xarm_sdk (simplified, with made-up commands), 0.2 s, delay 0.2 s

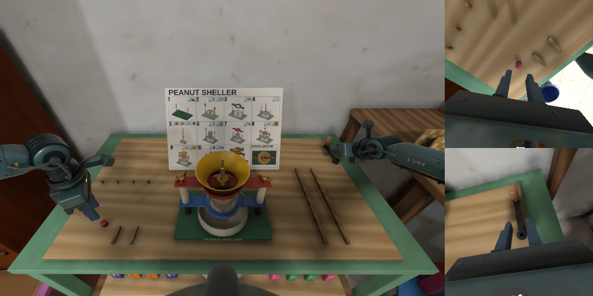R 677 -454 59, 71 0 -71, 1 -100 0, 28. L 402 347 90, 0 0 -100, -88 -48 0, 31. Base. Head 0 40. Camera 114 0 551, 77 0 -64, 0 -100 0
right.set_servo_cartesian([676.9, -453.6, 58.6, 179.9, -45.1, 0.5])
right.set_gripper_position(214)
left.set_servo_cartesian([401.6, 347.1, 90.4, 179.9, 0.2, -61.3])
left.set_gripper_position(236)
base.move(0.0, 0.0, 0.0)
head.move(0.0, 40.0)

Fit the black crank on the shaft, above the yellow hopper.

right.set_servo_cartesian([702.6, -453.3, 34.3, 179.8, -45.1, 0.5])
left.set_servo_cartesian([401.5, 347.2, 90.2, 179.9, 0.2, -61.3])
base.move(-0.1, 0.0, 0.0)
head.move(0.1, 40.1)
